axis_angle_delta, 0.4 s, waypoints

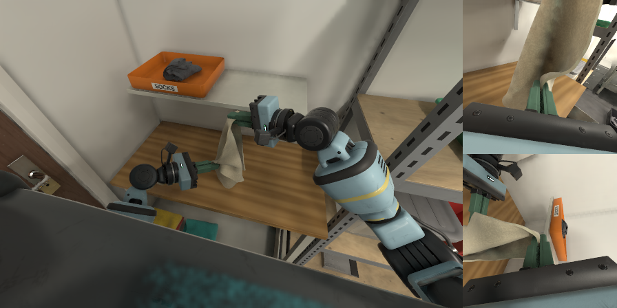R 475 119 1151, 33 90 -27, 8 26 96, 3. L 441 173 979, 62 -75 -22, -77 -64 -1, 3. Base. Head 15 47. Camera 85 20 1443, 66 18 -73, 26 -97 0

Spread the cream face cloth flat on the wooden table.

right position: -0.1 -1.8 -0.3; rotation: -0.13 0.09 -0.99 8.1; gripper: 0.4
left position: 0.3 0.4 0.9; rotation: 0.90 -0.40 0.17 9.1; gripper: 0.3
base: 0.0 0.0 0.0
